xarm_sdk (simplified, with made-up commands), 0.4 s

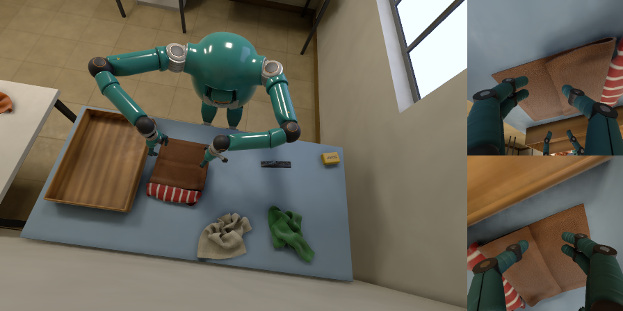R 456 -266 83, -1 3 -100, -94 34 2, 52, tips 0 -35 145, 12 34 146, -12 34 147. L 479 -28 81, 0 -31 -95, 93 -35 11, 52, tips 0 35 145, 12 -34 146, -12 -34 146. Base. Camera 864 63 1117, -38 5 -92, -12 99 10
right.set_servo_cartesian([456.4, -266.3, 82.7, 178.6, 1.4, -110.1])
right.set_gripper_position(351)
right.move_thumb(0.0, -35.2, 145.2)
right.move_index(11.5, 33.8, 146.4)
right.move_middle(-11.5, 34.0, 146.6)
left.set_servo_cartesian([479.1, -27.7, 80.6, 173.3, 16.9, 67.7])
left.set_gripper_position(353)
left.move_thumb(0.0, 35.4, 145.1)
left.move_index(11.5, -34.3, 146.3)
left.move_middle(-11.5, -34.0, 146.2)
base.move(0.0, 0.0, 0.0)

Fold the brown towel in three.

right.set_servo_cartesian([438.8, -262.2, 81.4, 178.3, 1.3, -123.6])
right.set_gripper_position(349)
right.move_thumb(0.0, -35.4, 145.3)
right.move_index(11.5, 33.6, 146.4)
right.move_middle(-11.5, 34.2, 146.7)
left.set_servo_cartesian([456.7, -29.4, 78.5, 173.1, 13.0, 54.7])
left.set_gripper_position(352)
left.move_thumb(0.0, 35.9, 145.1)
left.move_index(11.5, -34.9, 146.2)
left.move_middle(-11.5, -33.7, 146.2)
